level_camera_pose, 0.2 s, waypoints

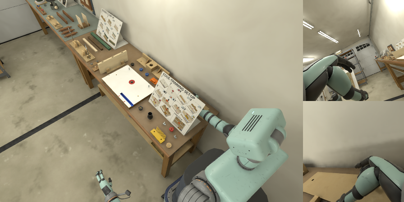R 325 1149 931, -57 47 67, 76 0 65, 61, tips 12 -10 103, 13 89 104, 5 37 62. L -261 1011 249, -27 61 74, 61 71 -36, 60, tips 12 -3 104, 18 -76 105, 4 -76 105. Base. Camera 1182, 0 80 61, 100 0 0
R581787483443547567576500565061t500500500i500500500m500500500 L435753312473561574561571464060t500500500i500500500m500500500 B500500500

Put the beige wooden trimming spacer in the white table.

R581788483443547567576499565061i500499500 L435753312473561574561571464061m500499500
